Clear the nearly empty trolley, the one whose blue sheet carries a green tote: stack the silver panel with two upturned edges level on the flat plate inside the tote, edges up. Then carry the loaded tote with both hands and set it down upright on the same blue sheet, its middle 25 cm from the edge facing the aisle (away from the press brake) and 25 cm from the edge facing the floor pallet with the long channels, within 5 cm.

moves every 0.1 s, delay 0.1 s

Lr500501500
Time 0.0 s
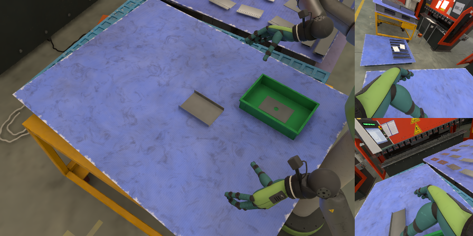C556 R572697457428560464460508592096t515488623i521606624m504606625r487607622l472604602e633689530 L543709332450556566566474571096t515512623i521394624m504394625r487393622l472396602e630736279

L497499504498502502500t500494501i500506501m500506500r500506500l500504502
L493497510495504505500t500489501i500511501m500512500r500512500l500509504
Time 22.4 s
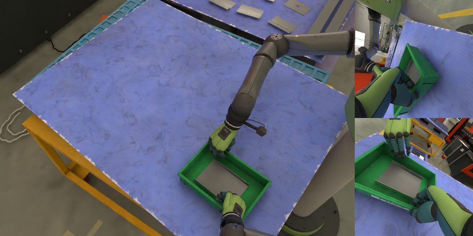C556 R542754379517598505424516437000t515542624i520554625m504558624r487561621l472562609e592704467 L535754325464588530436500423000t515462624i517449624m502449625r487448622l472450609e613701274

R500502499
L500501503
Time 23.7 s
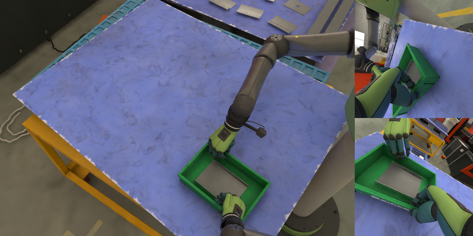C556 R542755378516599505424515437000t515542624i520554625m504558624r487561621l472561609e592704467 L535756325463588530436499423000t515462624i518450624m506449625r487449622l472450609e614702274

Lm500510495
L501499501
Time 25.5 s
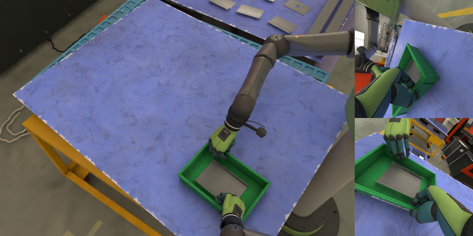C556 R542755378516599504424515437003t514540624i521556626m503559625r487562621l472562609e592704467 L535756325463588530436499423001t515464624i517448624m505448625r487447622l472450609e613702274

R500486500t501497500i499504500m500504500r500504500l499504500 L500487500t500503500i499496500m500496500r500496500l500495500
R501475500501500501500t500489500i499510500m500510501r500509500l500509500 L501477499t500508499i500489501m500489500r501492499l500487500
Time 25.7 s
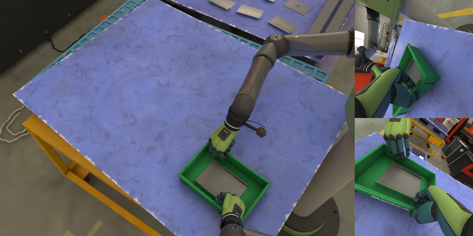C556 R542754378516599504424515437005t515539624i521557626m503561624r487563621l472564609e592704468 L535755325464588530436499423003t515465625i517447624m505446625r487446622l472448609e613702274

R505462500504500505500t500483500i500514500m500515501r500514500l500512500 L500464496t500513500i501485501m500484500r501488500l500483501
R510455502507500510500t500480500i500517500m500517501r500516501l500516500 L499456492t500515500i502481501m500481500r501484500l500480501
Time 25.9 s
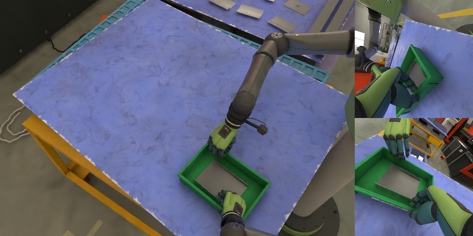C556 R542749378515599505423515437012t515536624i520561626m503565625r487567621l472567609e592701468 L535750325463588530436499423010t515468624i517443624m505442625r487442621l472443609e614701274

R518454504509499513500t500481500i500517500m501516500r501518500l500517500 L496454485t500516500i502481501m499482500r500482501l499482501e497482500
R527458507511499515500t500486500i500513500m501512500l501509500 L493458476t500513500i502484501m499487500l500485500e495482502
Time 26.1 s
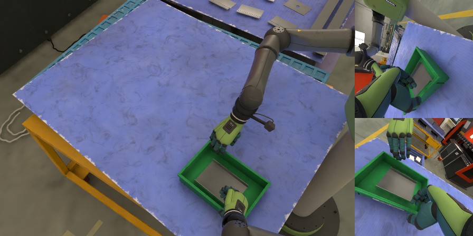C556 R545737379506599511422511438041t515520624i520574626m503579626r487581622l472580609e591690469 L534738323463588530436499423037t515480624i518428625m505427626r488430622l472427610e613696273

R535465510511499515500m500505500r500505500 L491464468500501500500i502491500m499492500r500488500l501492499e493485504
R539473512511499514500m500500499r500499500 L490471464i502496500l501494499
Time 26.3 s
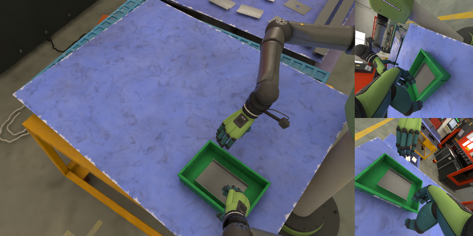C556 R549730381497598517422508438056t515513625i520582626m504585626r488588622l472587609e591686470 L533731318463588530436500423052t515487624i519420626m504419626r488422622l471419610e613694274

R535479511510499512500m500498500r500496500 L491477468
R528484509508499510500 L493483474
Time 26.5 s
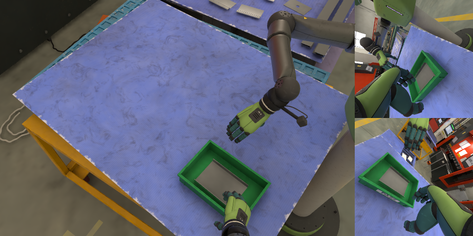C556 R557723384485596525422504438060t515510625i521584626m504586625r487589622l473586609e592680472 L531724310464588530436500424058t515490624i520416625m504416626r488416622l472415609e611691275

R520490507505500507500m500499500 L494489482
R512494505503500504500r500499500 L496493488
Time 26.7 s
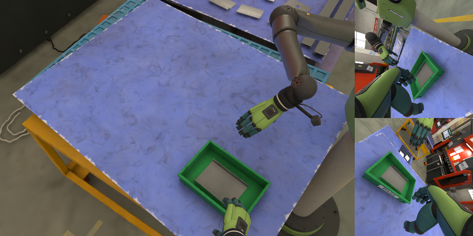C556 R563719386477592531422501438060t515509624i521584626m504585625r488586621l473586609e593675472 L529720304464588530436500424059t515490624i521416626m504416626r488415622l472413609e609689277

R506497502 L498497494
R502498500501500500500
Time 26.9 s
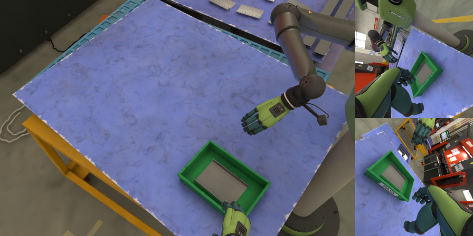C556 R566718387474591532422500438060t515509624i521584626m504584625r488585621l473586609e593673473 L528719302464588530436500424059t515490624i521416626m504416626r488415622l472413609e607688278

hold
hold
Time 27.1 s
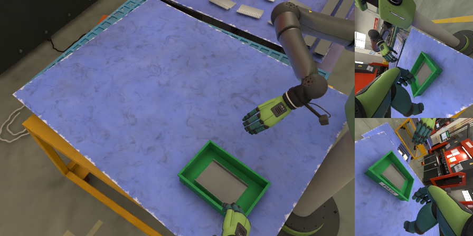C556 R567717387474591533422500438060t515509624i521584626m504584625r488585621l473586609e593673472 L528718301464588530436500424059t515490624i521416626m504416626r488415622l472413609e607688279

hold
hold
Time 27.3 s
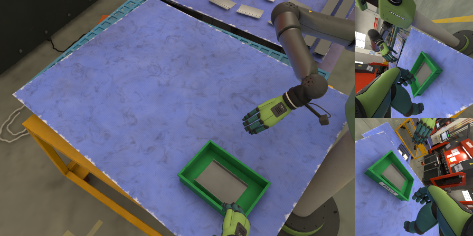C556 R567717387474591533422500438060t515509624i521584626m504584625r488585621l473586609e593672472 L528718301464588530436500424059t515490624i521416626m504416626r488415622l472413609e607688279

hold
hold
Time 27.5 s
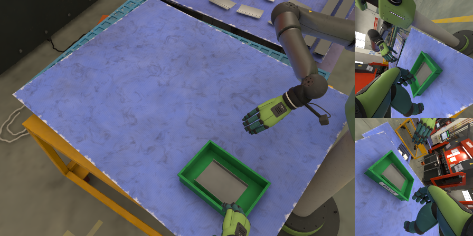C556 R567717387474591533422500438060t515509624i521584626m504584625r488585621l473586609e593672472 L528718301464588530436500423059t515490624i521416626m504416626r488415622l472413609e607688278

hold
hold
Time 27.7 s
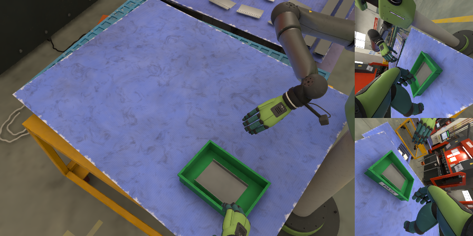C556 R567717387474591533422500438060t515509624i521584626m504584625r488585621l473586609e593672472 L528718301464588530436500423059t515490624i521416626m504416626r488415622l472413609e607688278

hold
